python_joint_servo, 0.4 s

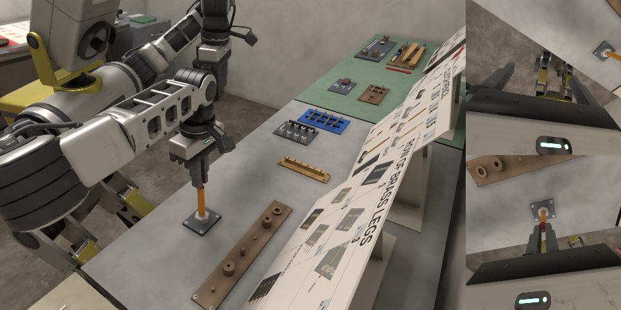R joints 118 30 -97 112 -65 88 -81, 354 -74 129, 0 0 -100, -32 -95 0, 10. L joints 133 50 -93 118 129 -103 72, 305 178 218, 0 0 -100, 0 -100 0, 110. Torso joints 259. Base. Camera 553 -541 562, -21 78 -59, 96 28 2
right.servo_j([2.066, 0.529, -1.689, 1.958, -1.126, 1.538, -1.418])
right.gripper.move(0.010)
left.servo_j([2.313, 0.871, -1.624, 2.058, 2.245, -1.790, 1.252])
left.gripper.move(0.110)
torso.move(0.259)
base.move(0.000, 0.000, 0.000)

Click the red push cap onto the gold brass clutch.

right.servo_j([2.071, 0.528, -1.683, 1.955, -1.118, 1.546, -1.418])
right.gripper.move(0.000)
left.servo_j([2.315, 0.870, -1.623, 2.057, 2.246, -1.791, 1.251])
